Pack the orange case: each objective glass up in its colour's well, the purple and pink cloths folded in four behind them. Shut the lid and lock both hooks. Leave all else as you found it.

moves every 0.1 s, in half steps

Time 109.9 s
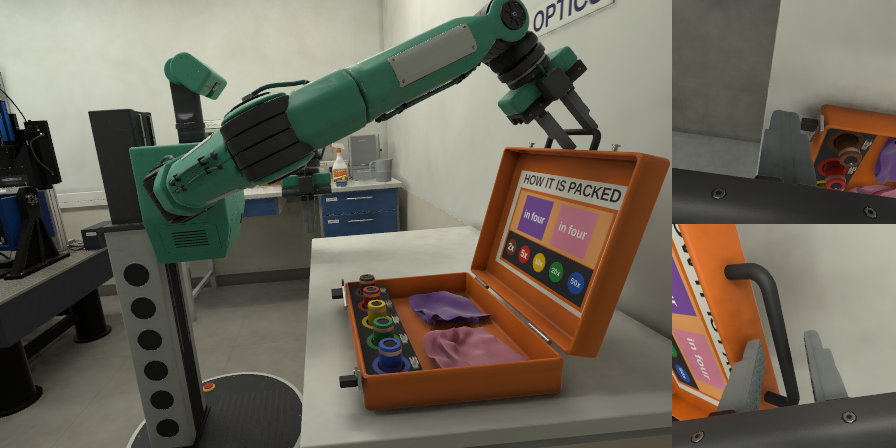C514 R599509399564577501577436502032e481501373 L485554455501598480600500502000e497488557

hold
hold
hold
hold
hold
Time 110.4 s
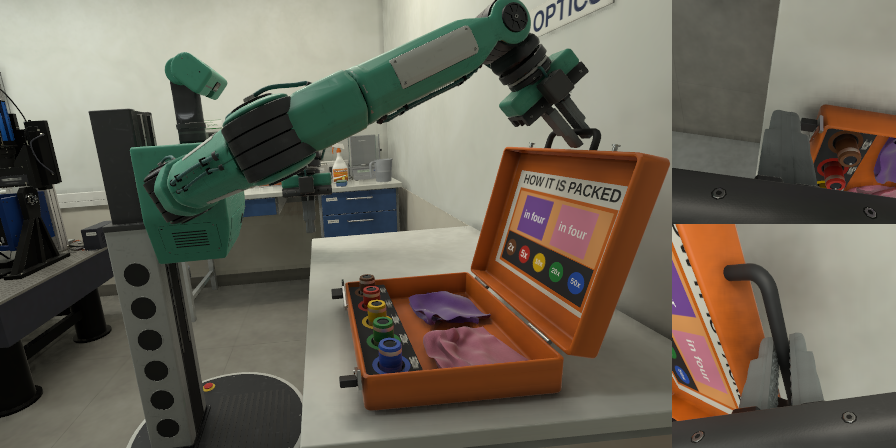C514 R600510399564577501577436502010e481501373 L485554454500598480600500502000e497488557

R479492502 L504512495492500493500
R458486502500498500500 L512526484484502488500
R442484502 L518536479478502484500
R433484502 L521540475474504480500
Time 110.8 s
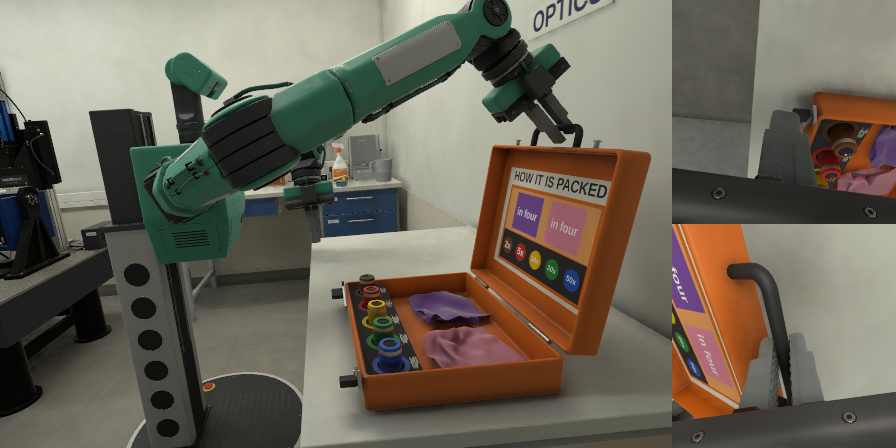C514 R591507398565576502576435502010e476501369 L488561451509594468600491502000e498491558

R424486502499500503500 L521542475473504478500
R413490503 L523542474474504480500
R402496503 L521540475475504479500
R391502504500498504500e431518460 L521540475475504479500e508530498
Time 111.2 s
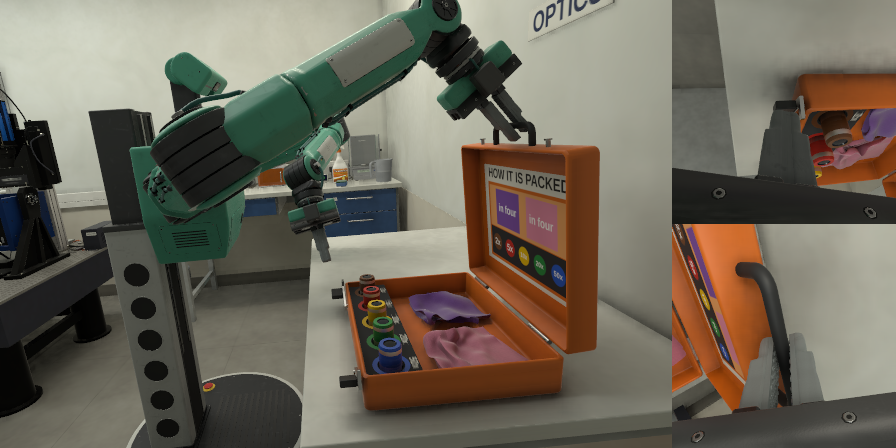C514 R572506397564577502577436502010e464505360 L493570445522584451597476501000e500496559

R388510503 L514532479478504484500e508530498
R386518504 L510524485483502489500
R391526504 L506512494489500492500
R394534505500500504500
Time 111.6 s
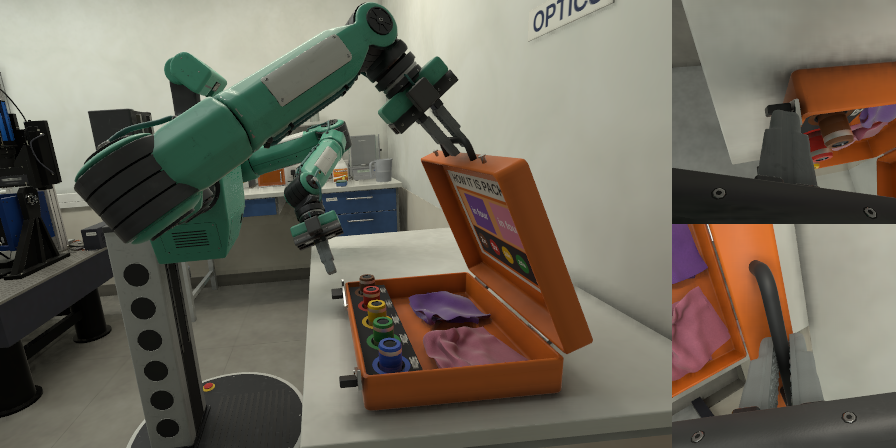C514 R549511397563578502578437503010e447511352 L495575442527577442595469503000e502502559

R396542505501500511500
R399550506500500513500
R401560505501500515500
R405566505502500517500
